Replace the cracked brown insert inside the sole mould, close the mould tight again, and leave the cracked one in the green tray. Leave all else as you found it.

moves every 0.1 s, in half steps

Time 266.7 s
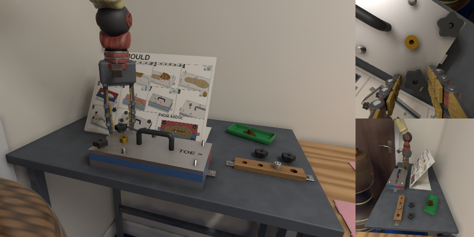C520 R459563398500600500404500470044e448412331

R501496497500388500500
R501496497502388499500
R501498497502388499500
R501496497500388500500
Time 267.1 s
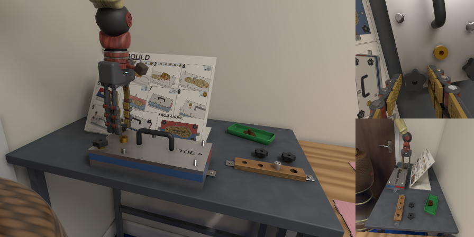C520 R459563398500600500468500405044e448412331

R502496499500388500500
R502496499500388500500
R501498497500388500479
R501498497500388500500
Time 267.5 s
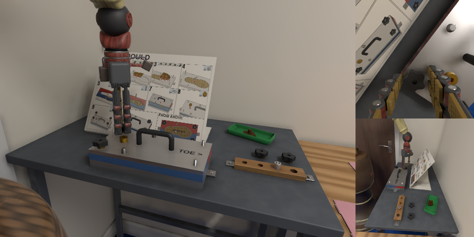C520 R459563398500600500549500413044e448412331

R502496496502396499500
R502496496502436499500
R501496497500478500500
hold
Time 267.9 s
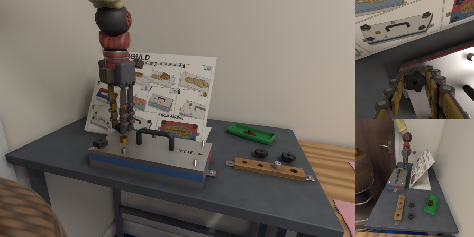C520 R458563398500600500585500447034e448412331

hold
hold
R502496496500500500500
hold
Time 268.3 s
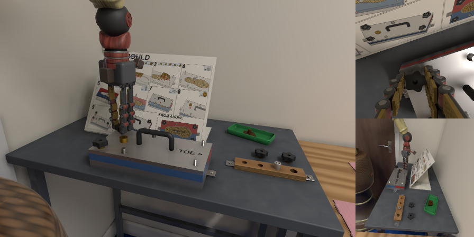C520 R458563398500600500585500447033e448412331

hold
R502496496500548500500
R502498496500594500500
R502498496500612500500
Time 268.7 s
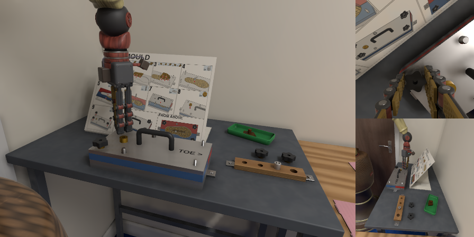C520 R458563398500600500555500416033e448412331

R502498496501612502500
R502498496501614502500
R502496496501614502500
R502496496501614502500
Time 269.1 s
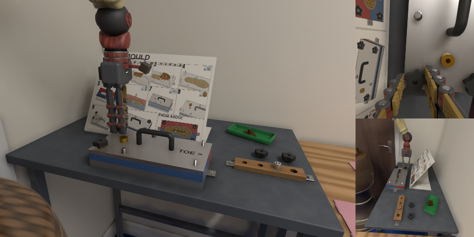C520 R459563398500600500475500403033e448412331

R502496496501612502500
R502496496501612502500
R502496496501614502500
R502496496501614502500
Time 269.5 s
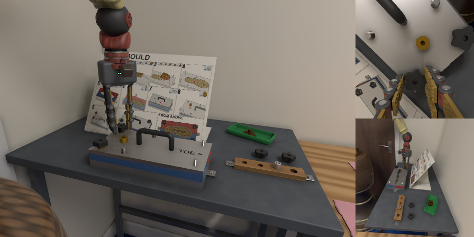C520 R459563398500600500411500454033e448412331

R502496496501612502500
R502496496501612502500
R501496497501614502500
R501496497501614502500
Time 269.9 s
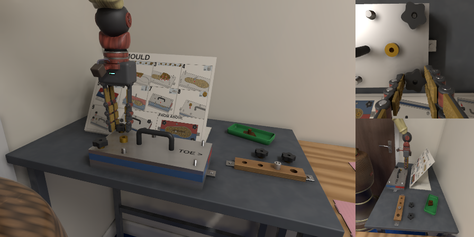C520 R459563398500600500406500535033e448412331

R503496498501612502500
R503496498501612502500
R503496498501612502500
R503496498501612502500
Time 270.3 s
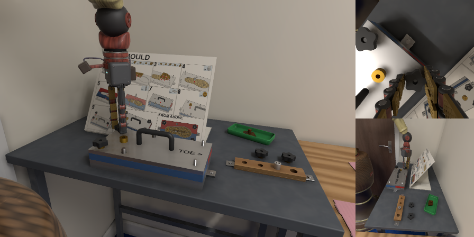C520 R458563398500600500463501593033e448412331

R503496498501612502500
R503496498501612502500
R503496498501612502500
R503496498500612500500
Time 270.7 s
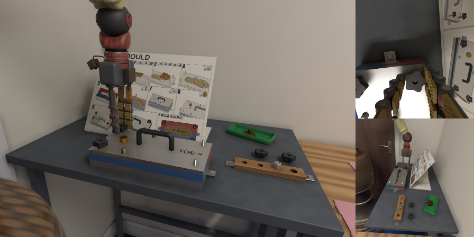C520 R458563398500600499534501594033e448412331

R503496498500604500511
R503496498502568499500
R503496498502528499500
R503496498500508500500
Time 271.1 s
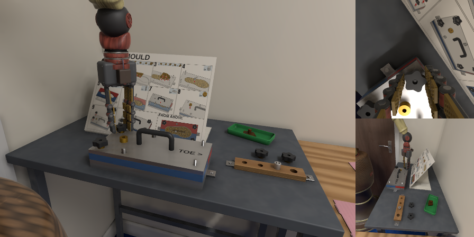C520 R458563398500600500576500564035e448412331

R503496498
hold
hold
hold
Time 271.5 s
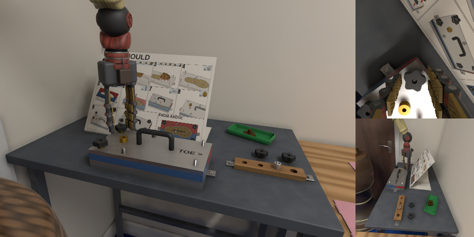C520 R459563398500600500577500564044e448412331

hold
hold
R502496496500452500500
R501496497500406500500
R501496497500390500500
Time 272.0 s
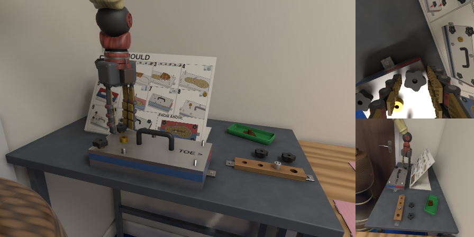C520 R459563397500600500560500580044e448412331

R502498499500388500500
R503498498500388500500
R503496498500388500500
R501496497500388500500
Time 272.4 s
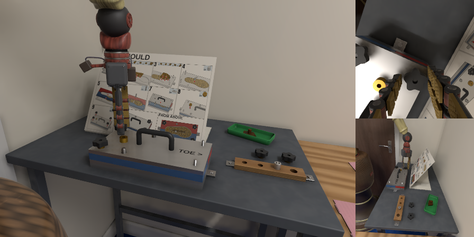C520 R459563398500600500471500596044e448412331

R501496497502388499500
R501498497502388499500
R502496499500388500500
R502496499500388500500
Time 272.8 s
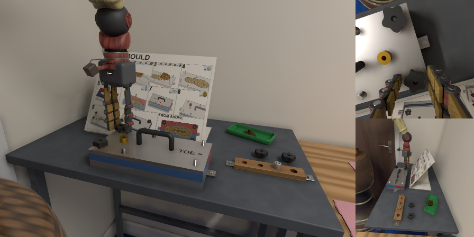C520 R459563397500600500414500551044e448412331

R502496499500388500500
R502498496499388498500
R502498499499388498500
R502498499500388500500
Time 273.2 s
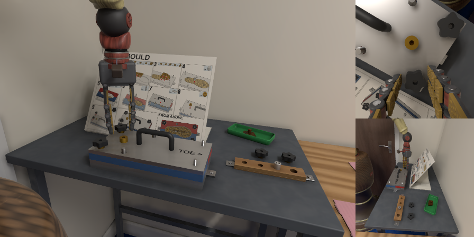C520 R459563398500600499408500461044e448412331

R501496497500390500500
R502496496500390500500
R501496497502388499500
R502498499502388499500
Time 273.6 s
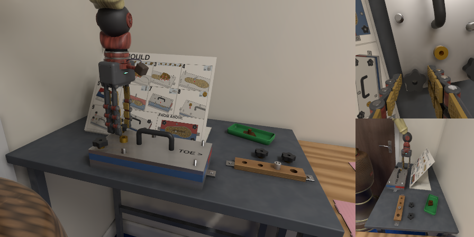C520 R459563398500600500467500405044e448412331

R501498497500388500500
R502496499500388500500
R502496499500388500479
R501496497500388500500
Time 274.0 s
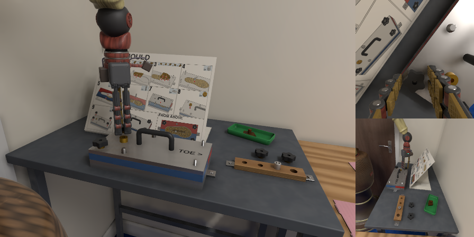C520 R459563398500600500539500408044e448412331

R501496497500396500500
R501496497500434500500
hold
hold
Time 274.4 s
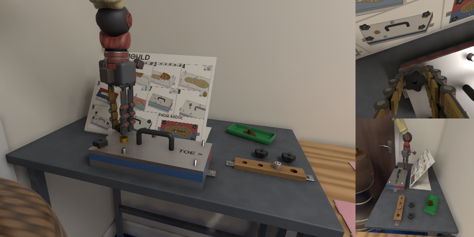C520 R458563398500600500585500447034e448412331

hold
hold
hold
R502498496500544500500
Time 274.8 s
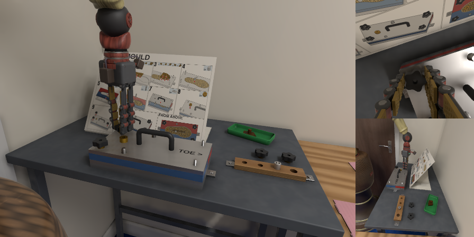C520 R458563398500600500585500447033e448412331

R502498496500586500500
R502498496500604500500
R502498496500606500500
R502498496500606500500
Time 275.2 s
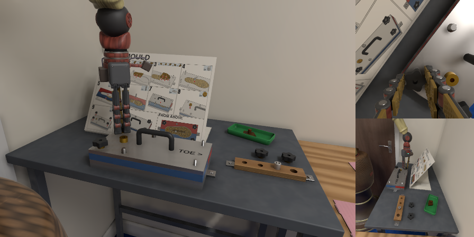C520 R458563398500600500540500408033e448412331

R502498496500604500500
R502498496501604502500
R502498496501606502500
R502498496500606500500
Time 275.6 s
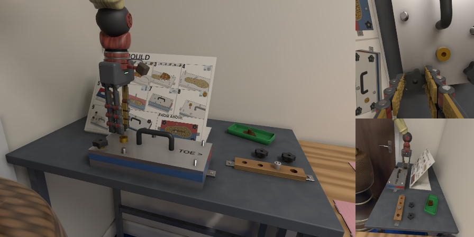C520 R459563398500600500455500411033e448412331

R502498496500606500500
R502498496500606500500
R502498496500604500500
R502498496501604502500
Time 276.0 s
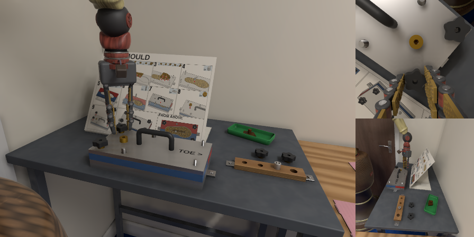C520 R459563398500600500405500468033e448412331

R502498496501604502500
R502498496500604500500
R502498496500604500500
R502498496501604502500
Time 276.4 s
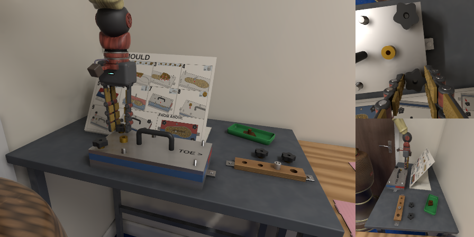C520 R459563398500600500410500544033e448412331

R502498496501604502500
R502498496501604502500
R503498498501604502500
R503498498500604500500
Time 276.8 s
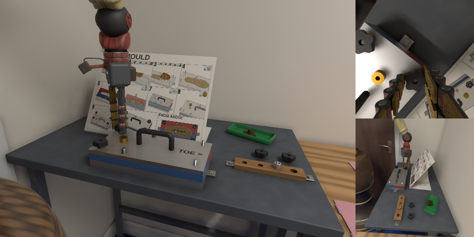C520 R459563398500600500467500594033e448412331

R503498498500602500500
R503498498500592500500
R503498498501580502500
R503496498501576502500
